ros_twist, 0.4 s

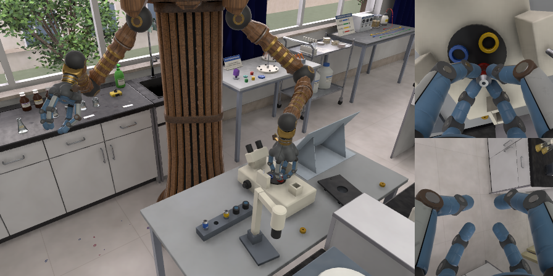R 623 -519 469, 68 -21 -71, -20 -98 10, 50, tips 0 -35 179, 35 0 179, 0 35 179, -35 0 179. L 533 411 126, 1 1 -100, -82 57 0, 18, tips 0 19 178, 19 -1 179, 0 -19 179, -19 -1 179. Base. Camera 1729 34 1073, -85 2 -52, 4 100 -2

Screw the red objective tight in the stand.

right_twist: {linear: {x: 0.000, y: 0.000, z: 0.000}, angular: {x: 0.00, y: 0.00, z: 0.00}}
right_gripper: {position: 0.050}
right_thumb: {thumb_x: 0.000, thumb_y: 0.000, thumb_z: 0.000}
right_index: {index_x: 0.000, index_y: 0.000, index_z: 0.000}
right_middle: {middle_x: 0.000, middle_y: 0.000, middle_z: 0.000}
right_ring: {ring_x: 0.000, ring_y: 0.000, ring_z: 0.000}
left_twist: {linear: {x: -0.001, y: 0.000, z: -0.001}, angular: {x: 0.01, y: 0.00, z: -2.08}}
left_gripper: {position: 0.003}
left_thumb: {thumb_x: 0.000, thumb_y: 0.000, thumb_z: 0.000}
left_index: {index_x: 0.000, index_y: 0.000, index_z: 0.000}
left_middle: {middle_x: 0.003, middle_y: -0.001, middle_z: 0.000}
left_ring: {ring_x: -0.004, ring_y: -0.002, ring_z: 0.002}
cmd_vel: {linear: {x: 0.000, y: 0.000}, angular: {z: 0.000}}
